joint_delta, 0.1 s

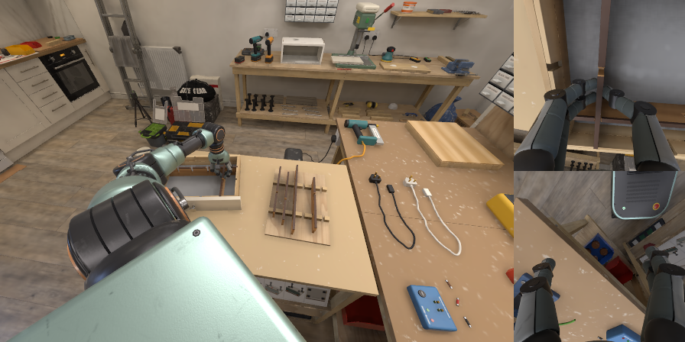R joints -32 6 141 1 -108 -87, 237 -263 61, 2 -7 -100, -1 100 -7, 126, tips 0 -75 146, 12 74 147, -12 74 147. L joints 2 62 68 65 -81 -59, 399 641 62, 3 -3 -100, -77 63 -4, 2, tips 0 10 145, 12 -9 146, -12 -9 146. Torso joints 817. Base. Head 49 45. Camera 105 64 721, 46 53 -71, 75 -66 0

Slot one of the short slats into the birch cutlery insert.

R501498500498499498500 L503494495494501496498t500495498i500504498m500504498 B500500500
